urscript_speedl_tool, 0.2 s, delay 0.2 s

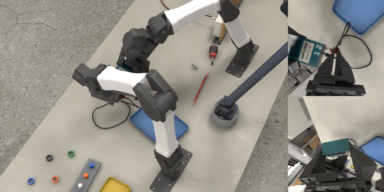R -65 1398 1132, -51 86 -11, 85 47 -24, 70. L -84 1439 1021, 19 85 50, -34 53 -78, 8. Camera 1524, 0 82 58, 100 0 0

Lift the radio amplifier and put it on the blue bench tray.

speedl(in_tool([-0.001, -0.001, 0.000, 0.00, 0.00, 0.00]), a=5) # right
rq_move(54) # right
speedl(in_tool([0.003, -0.006, 0.002, 0.00, 0.01, -0.06]), a=5) # left
rq_move(246) # left
